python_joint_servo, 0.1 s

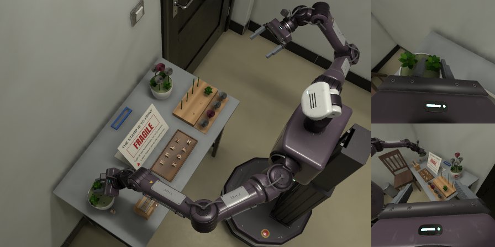R joints -13 67 57 123 -76 42 -101, 396 -267 1142, 41 83 -38, 87 -48 -13, 110. L joints 100 63 -119 71 -35 -18 -56, 679 558 887, 64 36 -68, 48 -88 -1, 38. Torso joints 647. Base. Camera 165 786 2565, 19 -37 -91, -84 -53 3
right.servo_j([-0.222, 1.177, 0.993, 2.152, -1.329, 0.738, -1.760])
right.gripper.move(0.110)
left.servo_j([1.753, 1.100, -2.075, 1.239, -0.609, -0.322, -0.975])
left.gripper.move(0.038)
torso.move(0.647)
base.move(0.000, 0.000, 0.000)

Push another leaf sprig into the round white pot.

right.servo_j([-0.222, 1.178, 0.992, 2.151, -1.327, 0.737, -1.759])
left.servo_j([1.750, 1.100, -2.076, 1.238, -0.605, -0.321, -0.975])
left.gripper.move(0.050)
